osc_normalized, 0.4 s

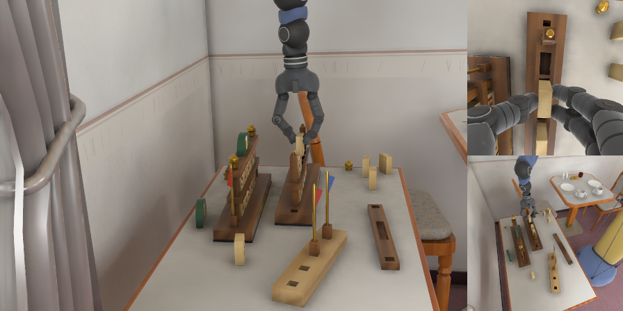R 652 -539 151, -4 2 -100, -95 31 5, 13, tips 0 -19 176, 15 16 178, -15 16 178. Base. Camera 979 854 541, -10 -95 -29, -99 12 -5

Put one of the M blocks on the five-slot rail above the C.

[0.004, 0.002, -0.063, 0.000, 0.010, 0.000, 1.00, 0.000, 0.000, 0.000, 0.000, 0.000, 0.000, 0.000, 0.000, 0.000, 0.000, 0.000, 0.000]
